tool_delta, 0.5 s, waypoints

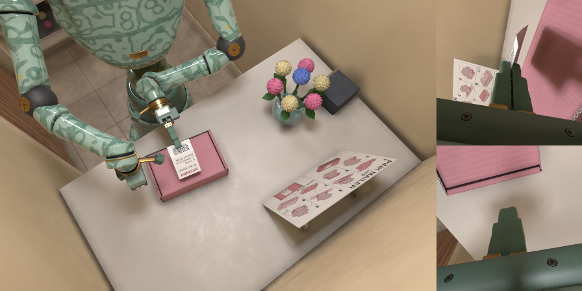R -251 989 266, 2 100 -3, 39 -3 -92, 0. L -142 987 376, 43 30 -85, -15 95 26, 0. Base. Camera 1148, -1 94 35, 100 1 0

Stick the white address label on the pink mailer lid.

R501500500500500500501 L520508500499499500500
